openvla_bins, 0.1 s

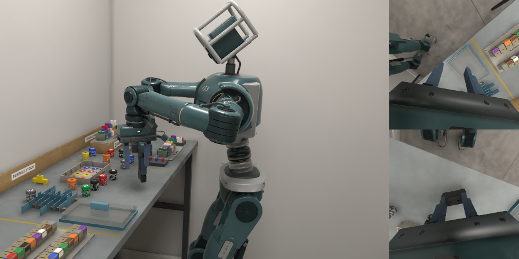R -204 159 1509, -4 97 23, 35 23 -91, 35. L -178 104 1189, -3 97 22, -91 6 -41, 50. Base. Camera 1457, 4 -97 -23

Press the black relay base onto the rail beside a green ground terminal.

131 117 142 128 120 127 51 128 128 128 128 128 128 115 128 128 128
